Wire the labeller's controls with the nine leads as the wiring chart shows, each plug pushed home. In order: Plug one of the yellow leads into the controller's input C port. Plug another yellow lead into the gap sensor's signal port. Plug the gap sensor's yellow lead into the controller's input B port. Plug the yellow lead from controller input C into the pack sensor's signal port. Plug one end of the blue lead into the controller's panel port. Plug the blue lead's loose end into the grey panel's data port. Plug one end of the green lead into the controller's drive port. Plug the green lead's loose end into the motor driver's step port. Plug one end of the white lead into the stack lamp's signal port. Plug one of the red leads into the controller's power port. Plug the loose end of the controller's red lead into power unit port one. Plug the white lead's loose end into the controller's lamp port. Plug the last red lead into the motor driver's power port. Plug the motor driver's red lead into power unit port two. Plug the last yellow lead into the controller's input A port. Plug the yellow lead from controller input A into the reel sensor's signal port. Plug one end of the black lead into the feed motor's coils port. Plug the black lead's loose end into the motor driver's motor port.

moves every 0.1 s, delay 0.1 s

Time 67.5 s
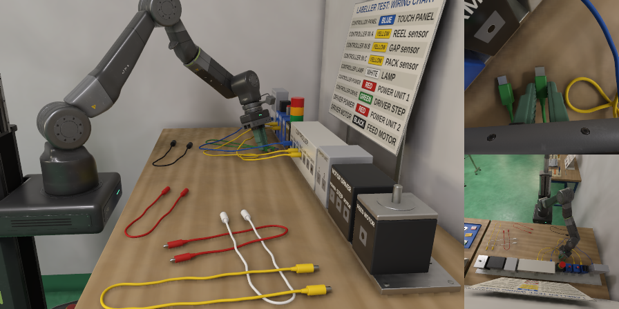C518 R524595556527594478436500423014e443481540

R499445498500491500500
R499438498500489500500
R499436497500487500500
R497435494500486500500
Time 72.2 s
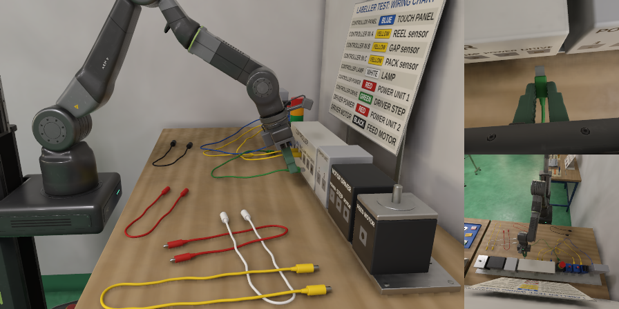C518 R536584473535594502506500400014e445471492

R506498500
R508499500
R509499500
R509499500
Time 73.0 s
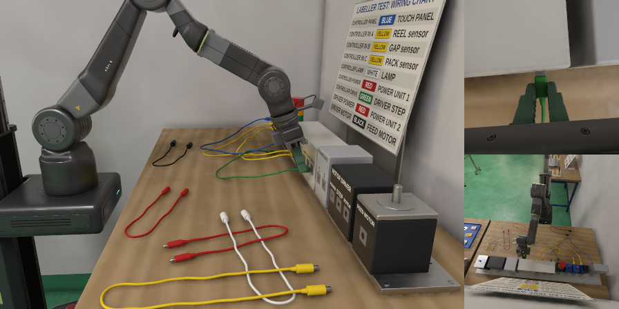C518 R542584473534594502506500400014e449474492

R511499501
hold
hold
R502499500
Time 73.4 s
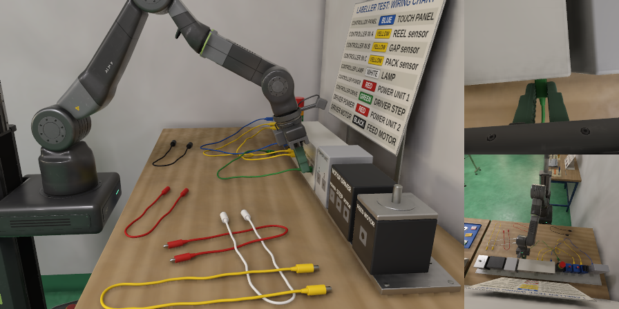C518 R543584473533594502506501400014e451475492

R498499500
R497499500
hold
hold
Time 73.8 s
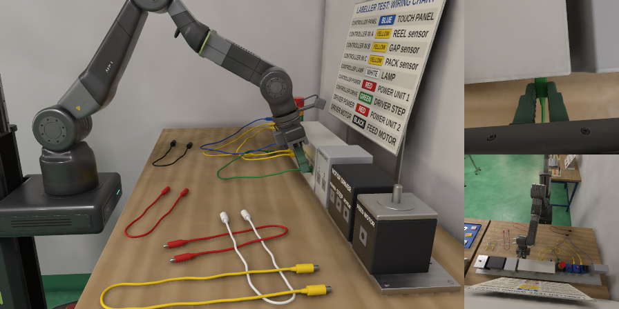C518 R543584473535594502506500400014e450474492

hold
R498498500500500500511
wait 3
R498498500
R498495500
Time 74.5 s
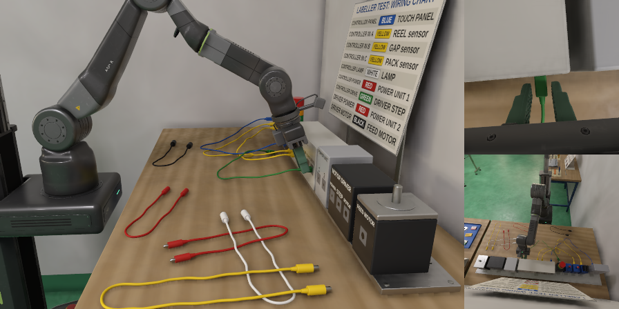C518 R543583473535594502506500400025e450474492

R497489501
R495481505500499500500
R493475512500497500500
R491475524500495500500
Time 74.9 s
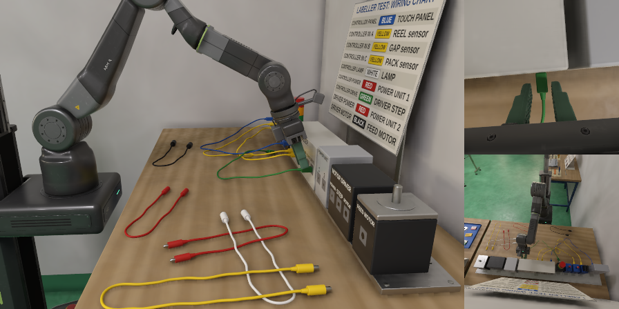C518 R542579474535594503506500400025e447472492

R490478537500493500505
R489486552500490500500
R488493561500488500500
R488497565500487500500
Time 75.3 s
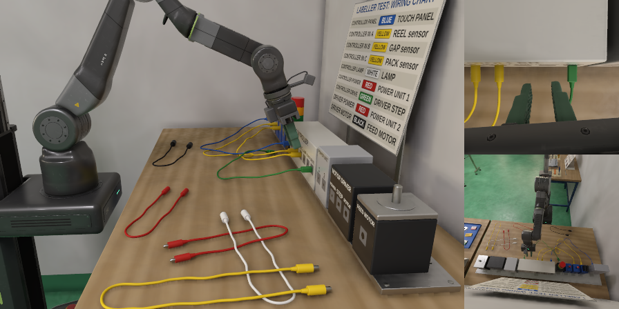C518 R538571489535594506516500401025e440467498

R488498566500487500500
R488499567500487500500
R488500566500487501500
R489503561501487501500
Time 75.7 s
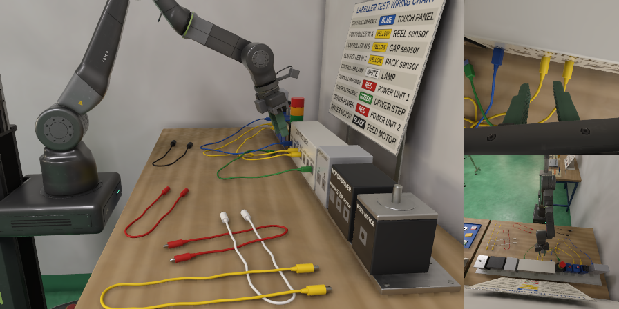C518 R533570517533594512535500406030e435465508

R490508556501488500500
R491516547501489500500
R492524538500489500500
R495528527500491500500
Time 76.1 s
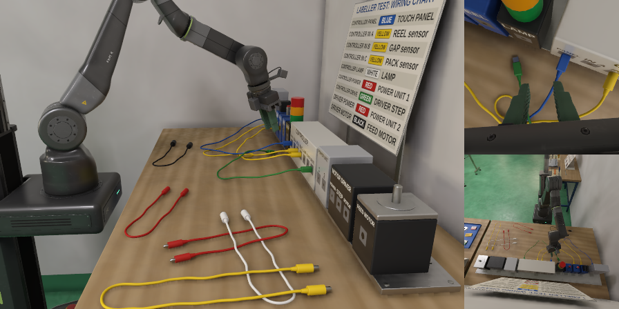C518 R529573539530594517549500413030e435467517

R495527519501493500500
R496520512501495500500
R497513507500497500500
R499506503500498500500
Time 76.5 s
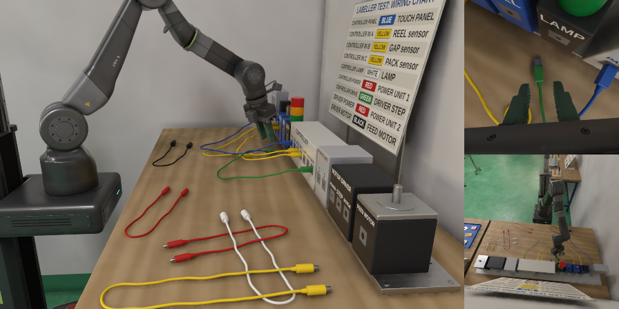C518 R526585550527594521560500420030e440471522

R499501500
hold
hold
hold
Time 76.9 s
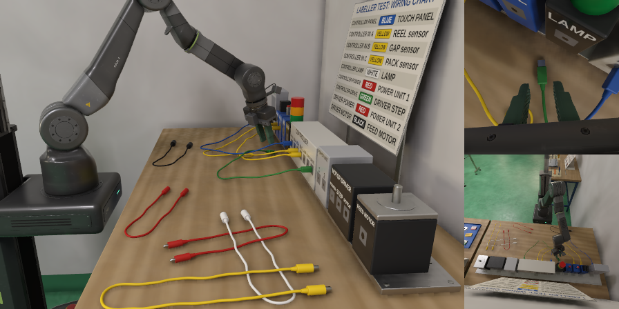C518 R526586551527594521561500421030e441472523

hold
hold
R499500499
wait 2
R499499499
hold
R500500500499500501500
R502502501497501504500
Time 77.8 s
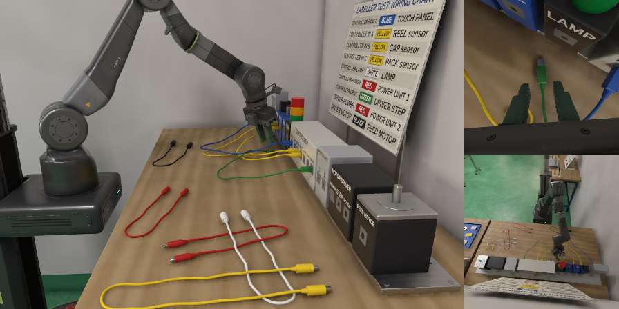C518 R526587551527594521561500421030e441472523

R503506502494501508500
R505509503492501511500
R505514503492501510500
R503519503495501506500
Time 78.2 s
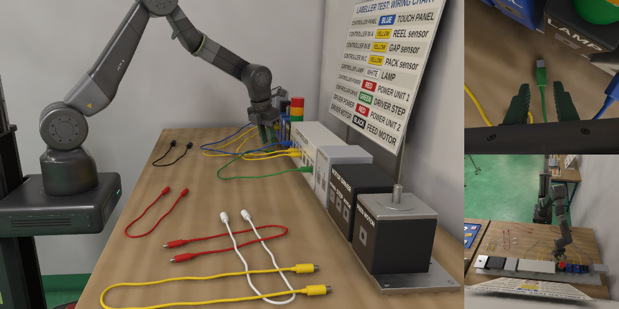C518 R528589552517598513560500420030e445476526

R502518502
R501513501
R500507500500500500500
hold
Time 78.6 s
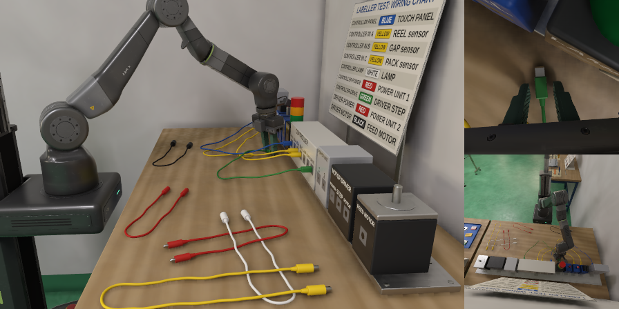C518 R529596553512599509559500420030e450482530

hold
R499499499500500500470
hold
hold
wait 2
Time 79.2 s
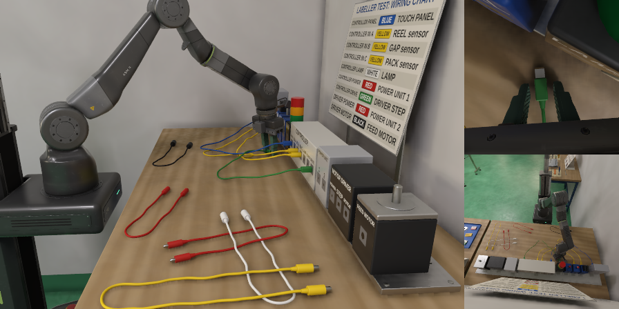C518 R529597553511599508559500420028e451483530

hold
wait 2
R499495499
R499490498
R499483494
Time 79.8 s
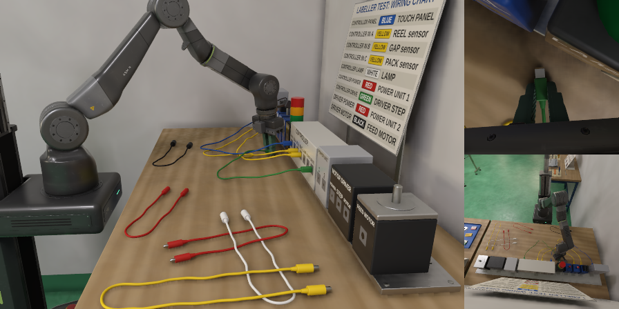C518 R529597553511599508559500420014e451483530

R500477487501502499500
R500470476501504498500
R499465465501505498500
R499464456502506498500
